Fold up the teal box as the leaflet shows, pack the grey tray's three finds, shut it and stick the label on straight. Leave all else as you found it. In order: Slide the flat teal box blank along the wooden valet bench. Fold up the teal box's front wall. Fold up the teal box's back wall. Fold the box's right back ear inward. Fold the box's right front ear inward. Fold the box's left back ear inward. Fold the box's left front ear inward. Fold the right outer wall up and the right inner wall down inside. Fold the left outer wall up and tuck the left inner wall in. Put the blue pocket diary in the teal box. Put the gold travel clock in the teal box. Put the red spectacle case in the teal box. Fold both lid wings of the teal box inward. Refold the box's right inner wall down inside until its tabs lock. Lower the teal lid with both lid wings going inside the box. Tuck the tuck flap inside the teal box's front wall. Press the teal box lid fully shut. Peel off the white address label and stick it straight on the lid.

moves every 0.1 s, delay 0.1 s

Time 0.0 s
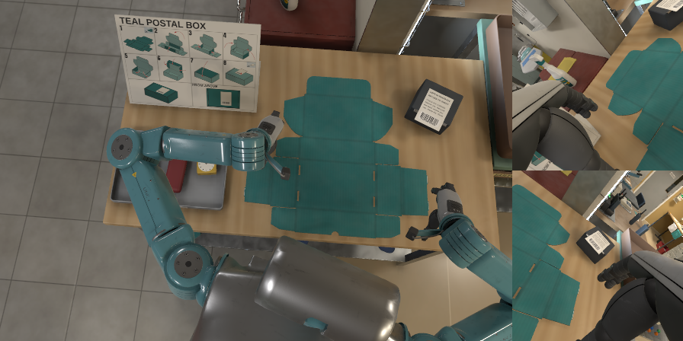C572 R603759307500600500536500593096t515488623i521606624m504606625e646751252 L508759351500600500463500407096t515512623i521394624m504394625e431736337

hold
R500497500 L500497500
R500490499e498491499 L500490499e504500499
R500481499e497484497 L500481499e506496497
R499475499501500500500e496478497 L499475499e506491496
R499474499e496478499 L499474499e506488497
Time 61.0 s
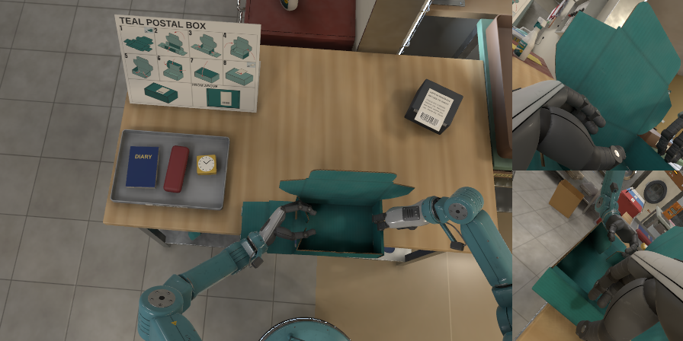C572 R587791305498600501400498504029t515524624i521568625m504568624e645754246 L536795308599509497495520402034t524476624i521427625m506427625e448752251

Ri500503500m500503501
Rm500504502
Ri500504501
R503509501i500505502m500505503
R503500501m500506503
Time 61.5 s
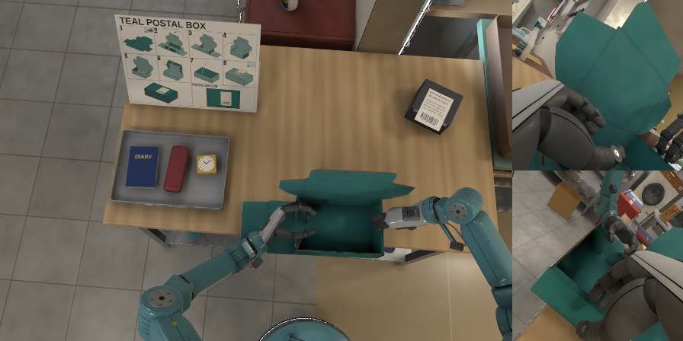C572 R587791305497600501400497504030t515524624i521569624m504568624e645755246 L536795308600509497495520402034t524476624i521427625m506427625e448752251

R502492501m500505503
R500486501i500502501
R500488501i500499500m500499500
Ri500498500m500498499
Rm500497498
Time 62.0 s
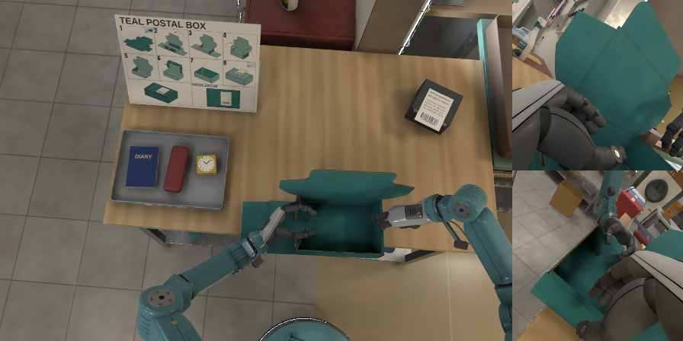C572 R588786305500600500400500504033t515524624i521572626m504572626e645753247 L536795308599509496495520402034t524477624i521427625m506427625e448752251

Rm500498499
hold
hold
R499501502
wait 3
R477498506507501500500 L500500500t492495500i500506500m498504500
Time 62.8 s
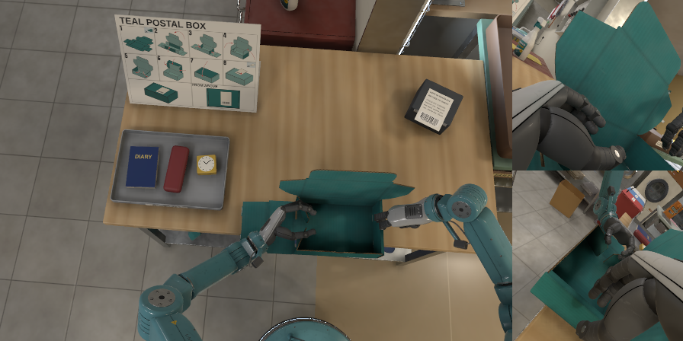C572 R588786305500600500400500504031t515524624i521571626m504570625e645753247 L536795308599509496495520402034t524477624i521427625m506427625e448752251

R455497510514502500500 L500490500t492490498i500509499m499506499
R444499511517502499500 L498482500499499499500t495485496i500512498m499508498
R449507509516502499500 L495477499499498499500t498492498i500506499m500504499
R467526505511501500500 L489481495499497500500t499508502i500494501m500497501
R485545502506500501500 L482487493499496501500
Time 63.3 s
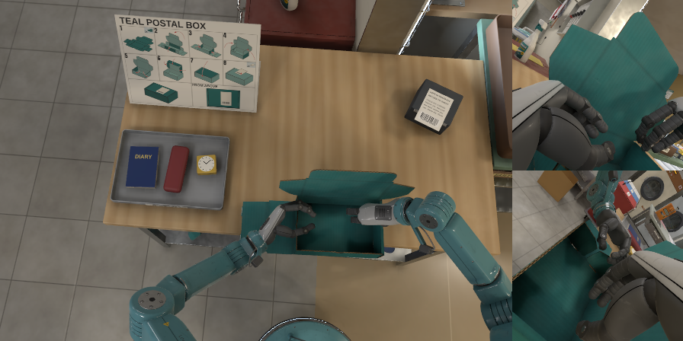C572 R566788311501597523400500507031t515524624i521571626m504570625e635758249 L534787308599510498497518402013t516465622i521438624m504434624e441747248

R496552501 L479491492498495502500t499510502
R499547500 L478492491498495502500m500499500
R501535500 L478492491498495501500
R501524499 L479492492498496501500
R501515499 L487496495
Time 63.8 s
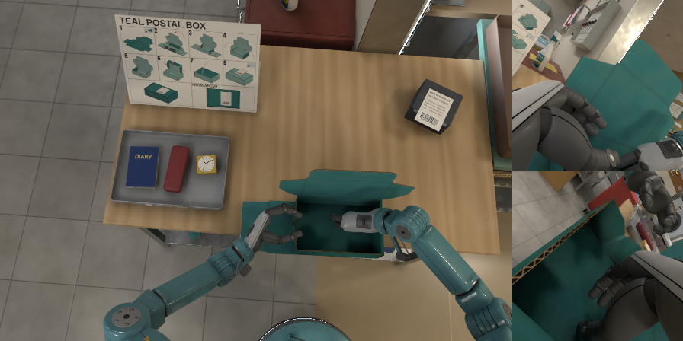C572 R564808312500597526400498507031t515524624i521569625m504570625e632764245 L524783304599513506504515401031t515476624i521430625m504430625e433743240

R503514500 L495500499499499500500
L500502502
Ri500504501
hold
Ri501505501
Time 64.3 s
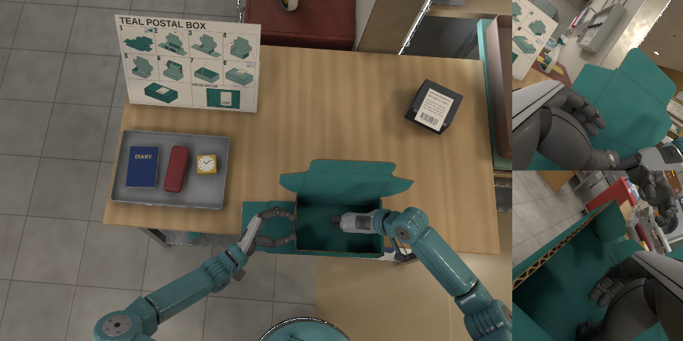C572 R563808311499596527400497507030t514523624i521568625m504570625e631764244 L521782303599514508506514401031t515476624i521430625m504430625e430741238

Ri501505501 L502501503500499501500
Rt501500501 L504502505
Ri501506501 L506503506499498501500
Rt501500501 L506504507499497501500e504511496
Ri501506502 L507505508498497502500e505515493
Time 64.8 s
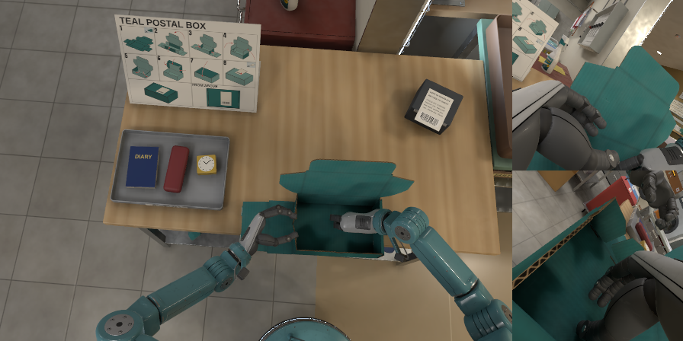C572 R563808312500596527400498507030t515524624i521569625m504570625e631764244 L523782304598515511509513401031t515476624i521430625m504430625e431743238

L507506508497496502500e506517491
L506506509497496502500e506518490
Rt501499500i500507502 L504507508497496502500e507520487
L501508507496495503500e508521483
Rt501498500 L498509506495495502500e508521480
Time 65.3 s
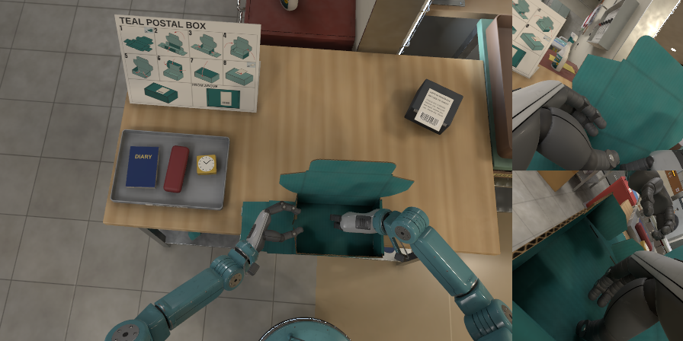C572 R563808312499596527400497507030t515524625i521568625m504570625e631764244 L525785308597519516515509402031t515476624i521430625m504430625e434752233

Ri500508501 L494509504495496502500e508521477
L488510502495496501500e508521474
Ri501509501 L483510500495496501500e508519471
Ri501509502 L478511498495497501500e508517468
Ri501509502 L474510495496497501500e507514466
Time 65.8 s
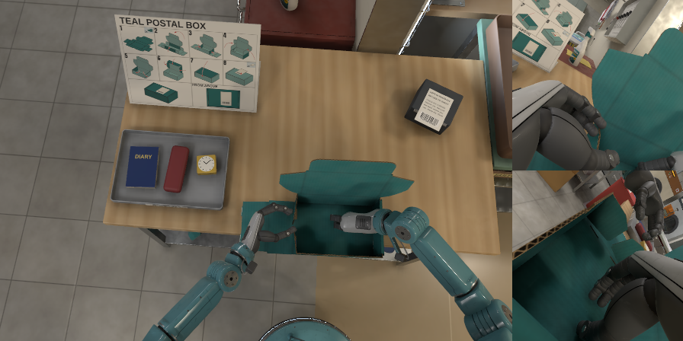C572 R563808312499596527400497507030t515524624i521569625m504570625e631764244 L519790308595524521522500402031t515476624i521430625m504430625e439764217

L469510492497496501500e507511465
Ri501510502 L465510489498496501500e506508465
L463509486498497501500e506506465
Rt501497501 L463507485499497501500e506504466
Ri500511502 L464506484500497502500e505501468
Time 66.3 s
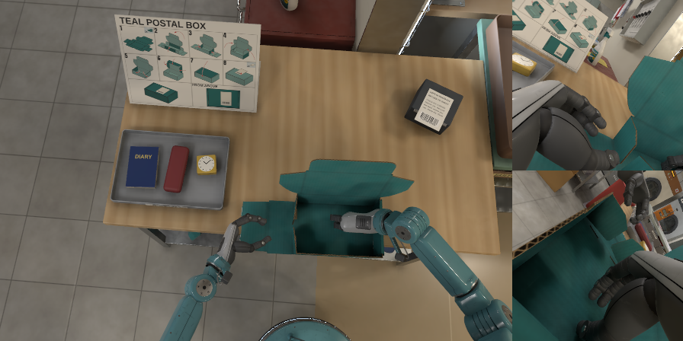C572 R563808312499596527400497507030t515524624i521569625m504570625e631764244 L502795302593527525527496404031t515476624i521430625m504430625e441767202

L465505483501497502500e505499471
L468503483501498502500e504498474
Ri501511502 L472502485501498502500
L477502488501498502500
Rt502496501i501512502 L483502491
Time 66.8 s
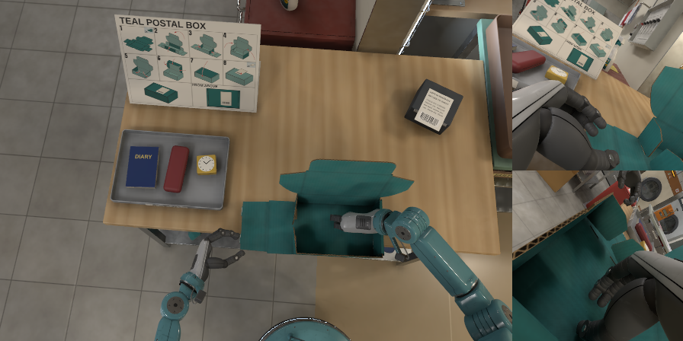C572 R563808312499596527400497507030t515525624i521569625m504570625e632764244 L484796292590530530532500405031t515476624i521430625m504430625e444767185

L489501494500499501500
L495501498
Ri501513502
Rt502495501
L500501502
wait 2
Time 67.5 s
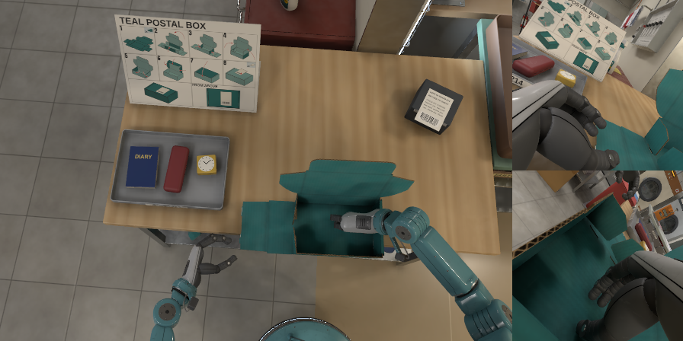C572 R563808312499596527400497507030t515525624i521569625m504570625e632764244 L481796290590531531533500406031t515476624i521430625m504430625e444766183

Rt501494501i501514502
L500501503
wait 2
Ri500515502
Rt501493501
L499505502
Ri501516502 L499522502
L501539502
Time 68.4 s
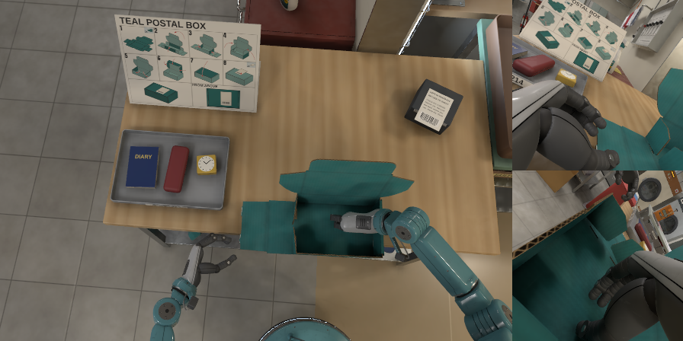C572 R563808312499596527400497507031t515524625i521570626m504570625e632764244 L481800291590531531533500406031t515476624i521430625m504430625e447768184

L505548502500501500500
Rt501494500 L511546501
Ri501514501 L526531500e521512505
L538511500
L529488502
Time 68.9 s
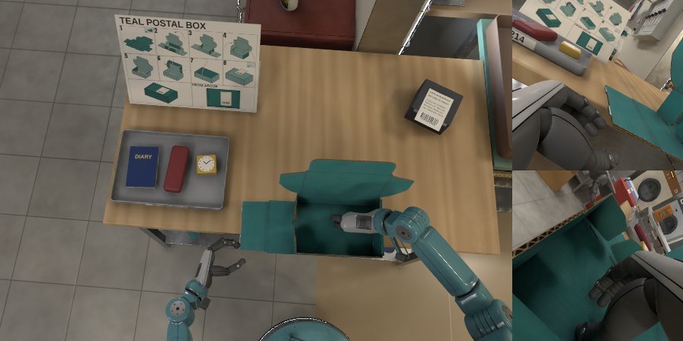C572 R564808312499596527400497507034t515521624i521570626m504570625e632764244 L489817290590530530532501405031t515476624i521430625m504430625e459777188

Rt502497500 L513471503
Rt501501500i500501500m500499500 L506466506505504502500
Rt501507499i500496499m500498499 L506468508512509504500
Rt501512498i500493499m500497499 L506474511518514506500
Rt501514498i500491499m500497499 L506479512522517507500i501500500
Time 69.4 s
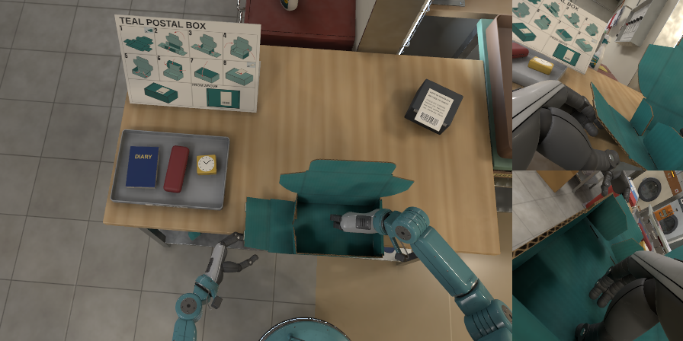C572 R563808312499596527400497507030t514523624i521569625m504568624e631764244 L496802293591532525521516404031t515476624i521430625m504430625e456776189

Ri500492499 L507482512524518507500
Rt501504500i500496500 L508483511524518507500
Rt499491502i501505501m500503501 L509483512524517508500
Ri501506501m500504501 L511484512524517508500
Rt499489502i501506502 L513486513524518508500i500498501
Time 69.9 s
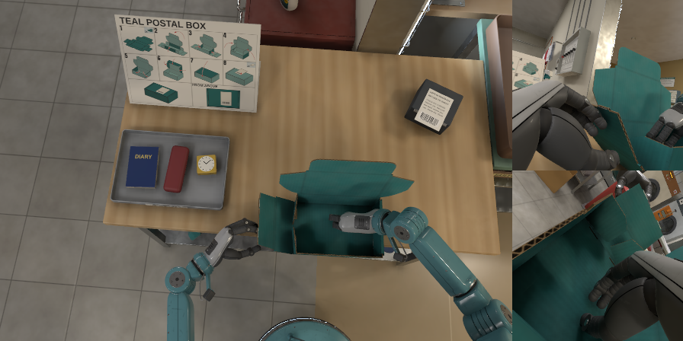C572 R562808312498596527400496507020t515532623i520567624m504568625e631764244 L500794297593536512490554416031t515476624i521431625m504430625e459779202

Rt500489502i501506502 L515487513523518508500
Rt500489502 L516487514523518508500
Rt501490502i502506502 L517487513524517508500
Rt501490501 L518487513524517508500i500498500
Rt502490501i502507502 L521488512523518508500
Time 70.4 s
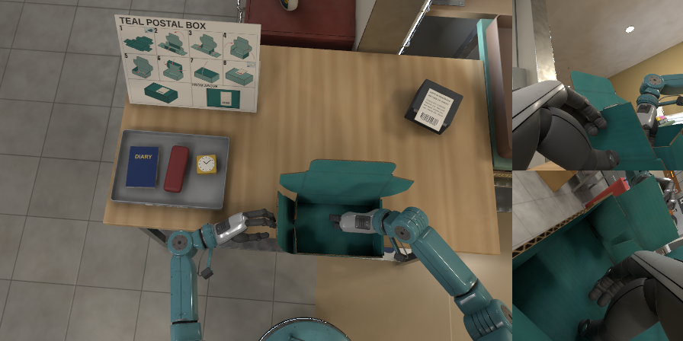C572 R563808312499596527400497507029t514525624i521568625m504570625e631764244 L509786303588548500456580460031t515476624i521431626m504430625e462776228

Rt502491501i501507502 L525490512523518508500
L530492511522517509500i500498500
Rt502495501i501507502 L534498508517513510500i500498500
Ri501508502 L535504505511508513500e508494514
Rt503496501 L528510502505503520500
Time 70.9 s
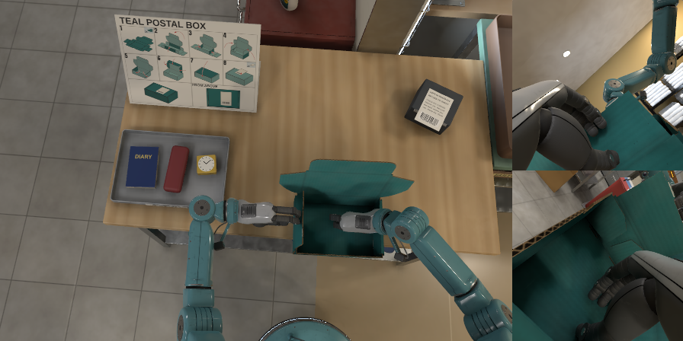C572 R563808312499596527400497507033t514521624i521568625m504570625e631764244 L523784307579561496439579500032t515476624i521429625m504430625e467770243

Rt503497501 L518513501502501527500
Ri501508501 L509517501501500530500
Rt503498500i501509501 L504519502501499529500i500501500
Rt503498500 L501514502501499518500i499502500
Rt503498500 L500507502500500507500i500502500
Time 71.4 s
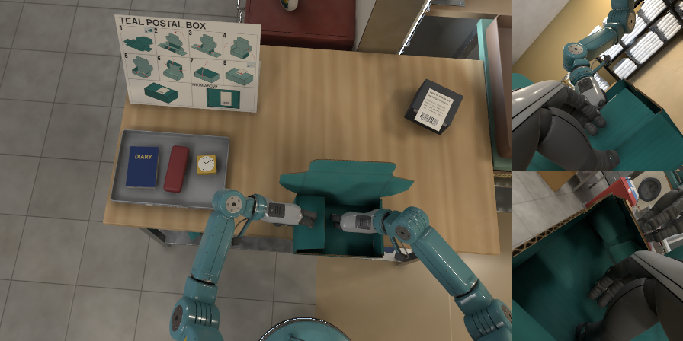C572 R563808312499596527400497507033t514522625i521570625m504570625e631764244 L528791307543590498410543504033t515476624i521428626m504428625e464767247

Rt503499501i500508502
Lm500503500
L500503501499499501500
Rt504499500 L503507502500499510500
Rt504500500 L506512503500500520500m500503500
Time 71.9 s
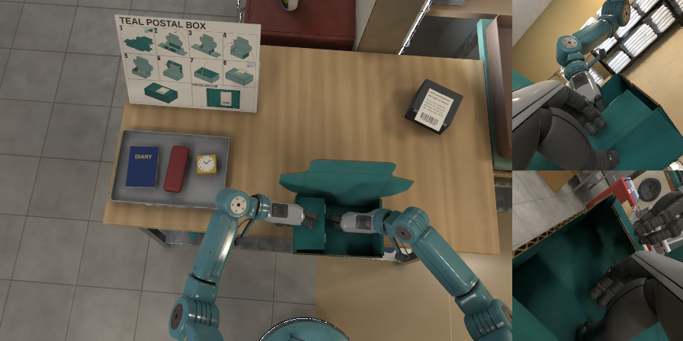C572 R563808312499596527400497507033t514522625i521570626m504570625e631764244 L529793307535594499407535504032t515476624i521430626m504428626e464766248

L506517503500500525500m499504500
L505523502500500525500m499503500
Rt504501500i501508501 L503528502500500518500
L501528502500500510500m500501500
Ri501508501 L500519501500500504500
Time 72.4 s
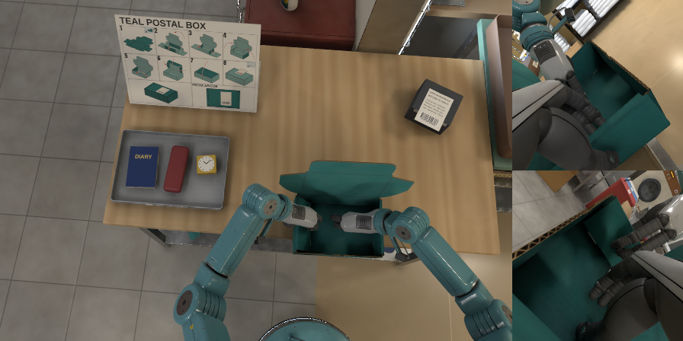C572 R563808312499596527400497507033t515522625i521570625m504570625e632764244 L530804308501600500400501505031t515477624i521430626m503431625e468763253

Rt504501500
hold
L500502501m501500500
Rt505502500 Lt500497500i500503500m501501500
L499502502t500495500i500506500
L498501502t500499500m500501500
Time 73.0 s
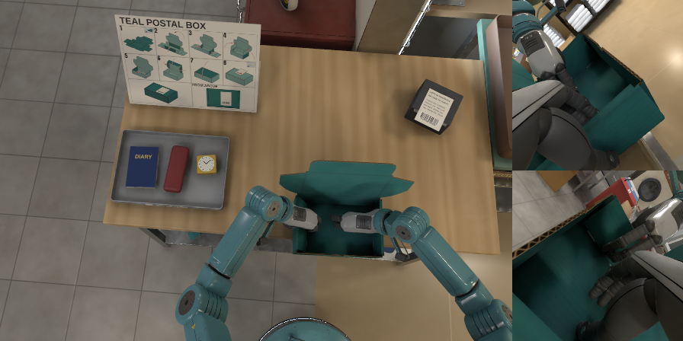C572 R564808312499596527400497507033t515523624i521571625m504570625e632764244 L530806308500600500400500505029t515476625i521431626m504431625e469764253

L497501502t501489497i499507498m500504498
Ri500507501 L497501502t502477493i499513495m500507497
L497500502t503469488i499519492m500510496
Rt505503500i500506501 L498499501i500516494
L500497501t503475490i500516495m500507498
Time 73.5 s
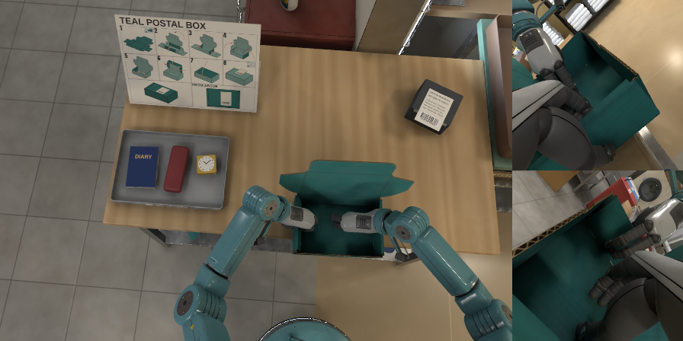C572 R563808312499596527400497507033t515522624i521570625m504570625e632764244 L527806308499600500400499504013t515466622i521439623m504438623e468763253

L501496501m500506499
Rt505504500 L503495501t503479491i499512496m500505499
L502495501t503477490i499513495m500505499
Ri500506502 L502494501t503476490i499514495m500506499
L501494502t503475489i499515494m500507498
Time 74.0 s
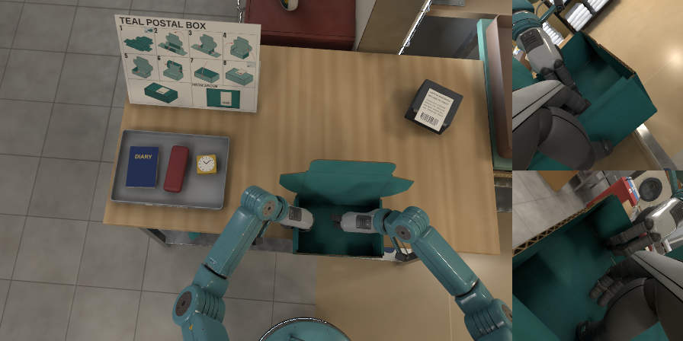C572 R564808312499596527400497507033t515523625i521571625m504570625e632764244 L527806308499600500400499504004t515462622i522443623m504442622e467763252

R502514499499501498500 Lm501508497
Rt505504499 Lt503474489i498517493m501509497
Ri500506501 L502495501m501509496
hold
Rt503502500 Lt502480492i497513495m500507497
Ri501506501 L501499501t500493497i498504498m500502499
Rt502501500 L501503501t500500499i500499500m500499500
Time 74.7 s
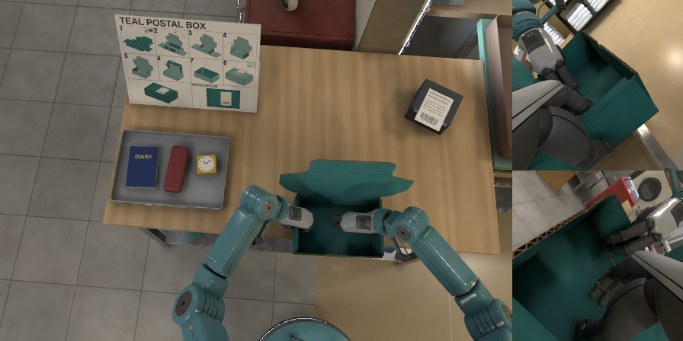C572 R563808312499596527400497507029t517526624i521570626m504570625e632764244 L527806308500600500400500504004t516463624i523444625m505443624e467763252

Rt501500500 L501505501t500501500i500498500m500498500
Rt501499500 L501506501t500501500i501498500m500498500
Rt500499500 L501506501t500501500i500497500m500497500
Rt500498500 L500505501t500506500i500494500m500494501
Rt499498501 Lt500512500i499490501m500490501
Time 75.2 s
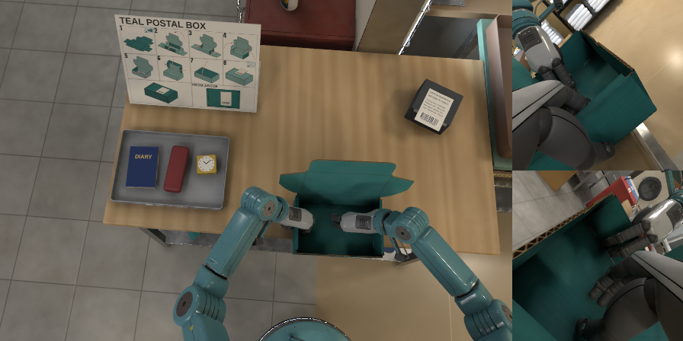C572 R563808312499596527400497507029t517526624i521570625m504570625e631764244 L527808308500600500400500505012t516467624i524440625m505439624e467764252

L500499501t500512500i498491501m499492501
Rt499498501 L500486502t500507501m499495501
Rt498497501 L500472502m499498500
Rt498496501 L500465502t500499500i499499500
L498466501t500499500m500499500
